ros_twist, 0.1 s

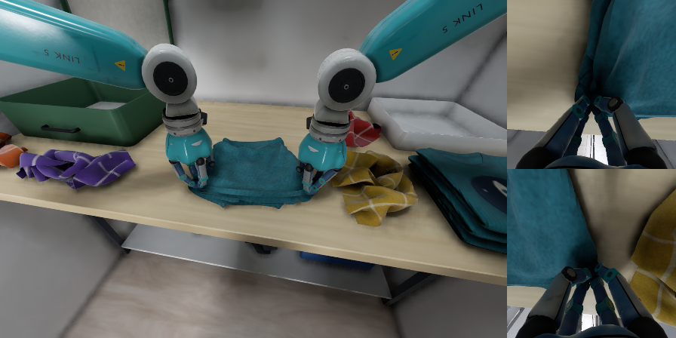R 435 -124 819, 0 0 -100, -71 -70 0, 0, tips 0 -2 121, 6 0 125, 0 4 127, -6 0 126. L 450 120 823, 0 1 -100, 65 -76 -1, 1, tips 0 8 124, 7 0 128, 0 -6 125, -6 0 124. Base. Head 0 40. Camera 161 0 1098, 77 0 -64, 0 -100 0

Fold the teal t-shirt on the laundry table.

right_twist: {linear: {x: 0.011, y: 0.000, z: 0.030}, angular: {x: 0.00, y: 0.00, z: 0.00}}
right_gripper: {position: 0.000}
right_thumb: {thumb_x: 0.000, thumb_y: 0.000, thumb_z: 0.000}
right_index: {index_x: 0.000, index_y: 0.000, index_z: 0.000}
right_middle: {middle_x: 0.000, middle_y: 0.000, middle_z: 0.000}
right_ring: {ring_x: 0.000, ring_y: 0.000, ring_z: 0.000}
left_twist: {linear: {x: 0.001, y: -0.010, z: 0.019}, angular: {x: 0.00, y: 0.00, z: 0.00}}
left_gripper: {position: 0.000}
left_thumb: {thumb_x: 0.000, thumb_y: 0.000, thumb_z: 0.000}
left_index: {index_x: 0.000, index_y: 0.000, index_z: 0.000}
left_middle: {middle_x: 0.000, middle_y: 0.000, middle_z: 0.000}
left_ring: {ring_x: 0.000, ring_y: 0.000, ring_z: 0.000}
cmd_vel: {linear: {x: 0.000, y: 0.000}, angular: {z: 0.00}}
head: {pan: 0.00, tilt: 0.00}
